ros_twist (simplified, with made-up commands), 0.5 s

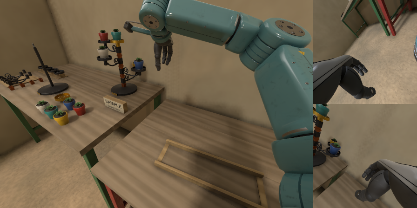R 644 -417 990, 20 -11 -97, 36 -91 18, 41, tips 15 19 124, 21 75 125, 4 75 125. L 95 420 423, 0 0 -100, -100 0 0, 49, tips 15 -15 124, 21 -79 126, 4 -79 125. Base. Head -41 33. Camera 258 -58 1133, 64 -55 -54, -65 -76 0

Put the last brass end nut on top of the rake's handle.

right_twist: {linear: {x: 0.046, y: -0.074, z: -0.211}, angular: {x: -0.14, y: -0.43, z: -0.26}}
right_gripper: {position: 0.041}
right_thumb: {thumb_x: 0.000, thumb_y: 0.000, thumb_z: 0.000}
right_index: {index_x: 0.000, index_y: 0.000, index_z: 0.000}
right_middle: {middle_x: 0.000, middle_y: 0.000, middle_z: 0.000}
left_twist: {linear: {x: 0.000, y: 0.000, z: 0.000}, angular: {x: 0.00, y: 0.00, z: 0.00}}
left_gripper: {position: 0.049}
left_thumb: {thumb_x: 0.000, thumb_y: 0.000, thumb_z: 0.000}
left_index: {index_x: 0.000, index_y: 0.000, index_z: 0.000}
left_middle: {middle_x: 0.000, middle_y: 0.000, middle_z: 0.000}
cmd_vel: {linear: {x: 0.000, y: 0.000}, angular: {z: 0.000}}
head: {pan: 0.00, tilt: 0.00}
